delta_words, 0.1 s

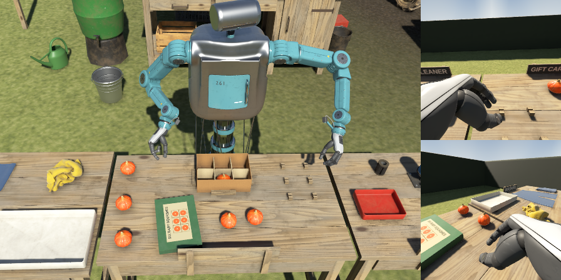R -208 1332 1281, 26 79 -56, -90 0 -43, 11, tips 15 29 125, 16 65 126, 6 43 74. L 567 1301 1244, -57 79 -23, -38 0 93, 23, tips 14 -28 124, 21 -66 125, 4 -66 125. Base. Camera 1468, 2 69 72, 100 -2 0

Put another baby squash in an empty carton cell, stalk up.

R left 56 away 16 cw 8 close 1t499500500i500500500m500500500 L right 0 open 1t501499501i500500500m500500500 B500500500
